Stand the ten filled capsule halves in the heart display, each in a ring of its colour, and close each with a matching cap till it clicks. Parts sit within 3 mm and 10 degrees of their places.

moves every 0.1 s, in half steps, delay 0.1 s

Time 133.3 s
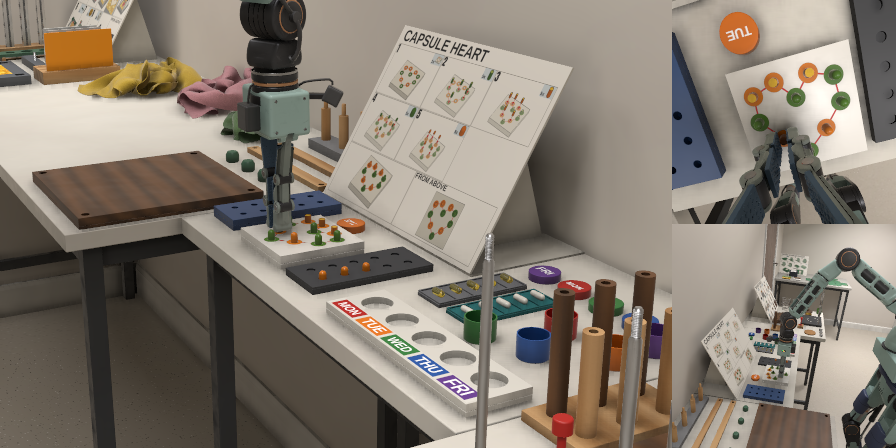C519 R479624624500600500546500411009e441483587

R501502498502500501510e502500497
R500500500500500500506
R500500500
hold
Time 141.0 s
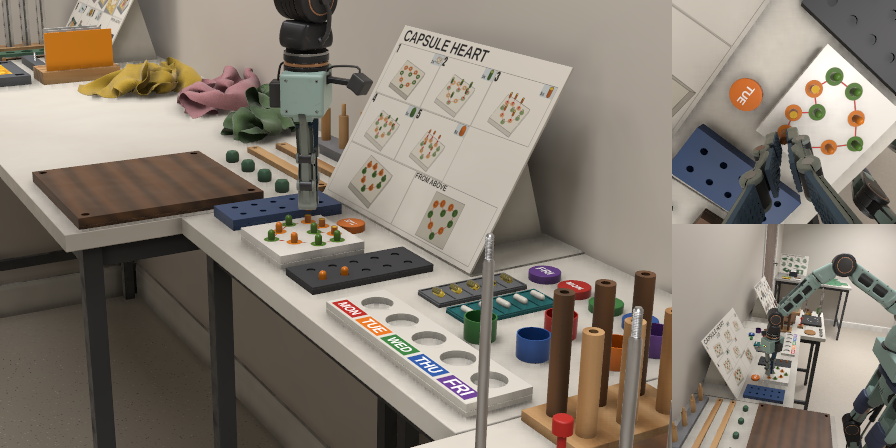C519 R490619635500600500487500401009e441488595

R498510496
R498508499
R500506500
hold
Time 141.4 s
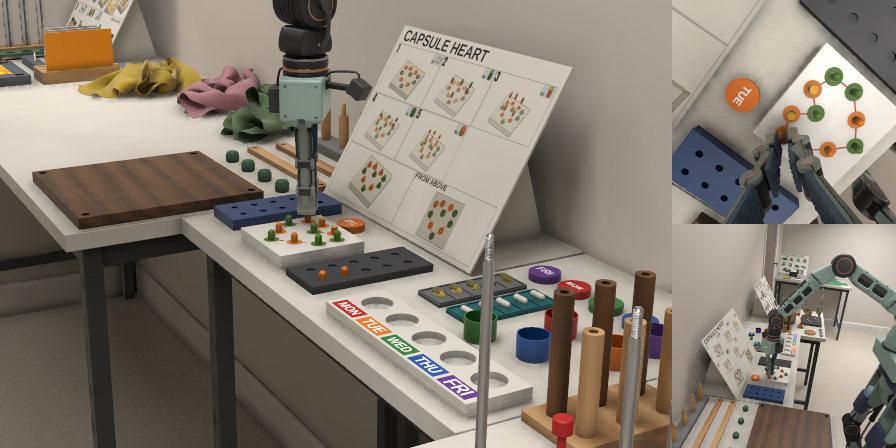C519 R489621634500600500487500401009e442488595

hold
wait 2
R500508500
R500514500
R500516500
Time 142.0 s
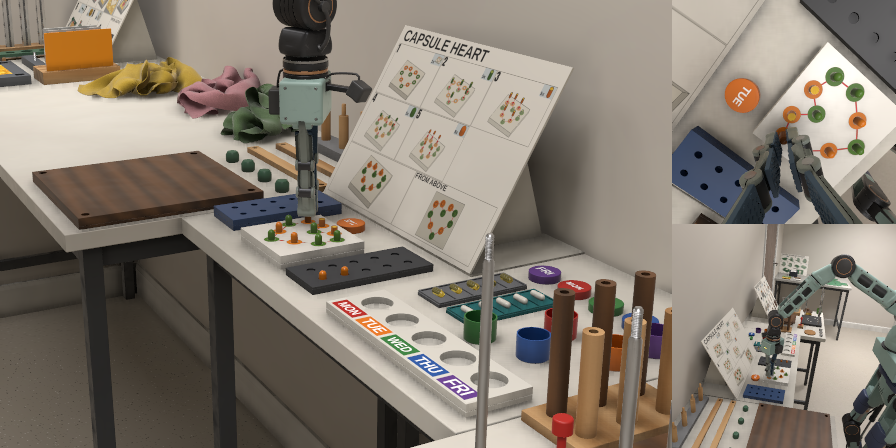C519 R489622635500600500487500401009e442489595

R500512500
R498516499
R498518499
R498518499
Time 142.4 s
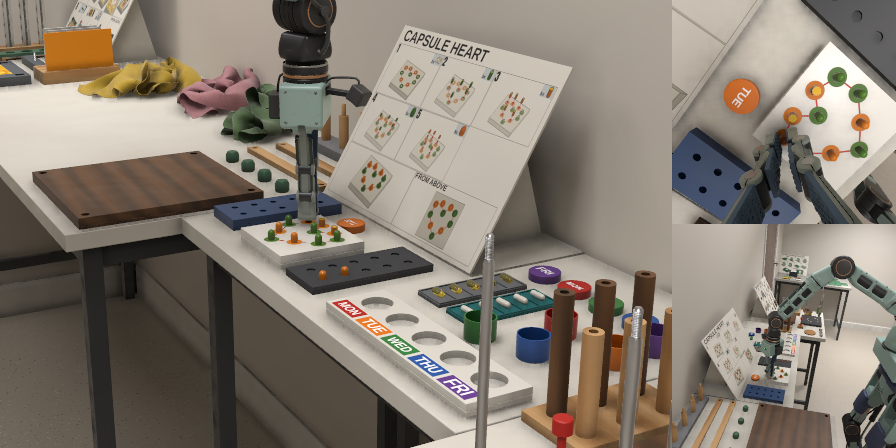C519 R489623635500600500487500401009e442490596

hold
hold
R498510499
R498506499
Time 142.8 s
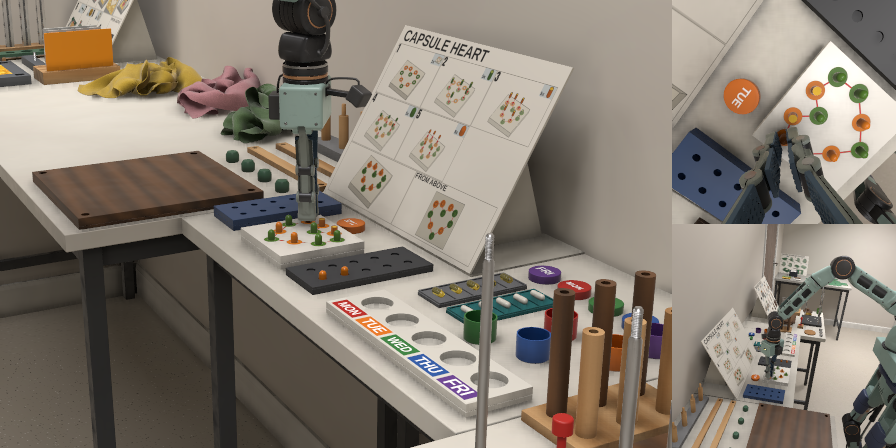C519 R489624635500600500487500401009e442490596

R498502499
R498500499500500500510
R498500499500500500506
hold
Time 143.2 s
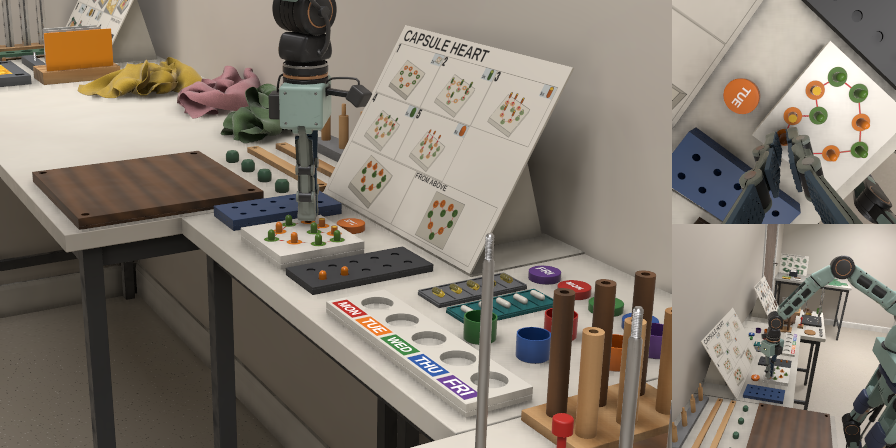C519 R489623635500600500487500401010e442490596

hold
hold
hold
R500494500
R501488498
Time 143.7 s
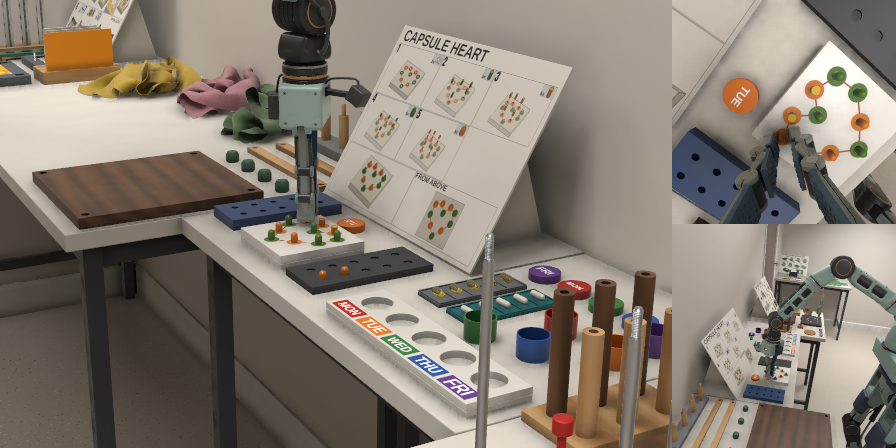C519 R489623635500600500487500401016e442490596

R502480497
R502478491
R507482472
R514488450
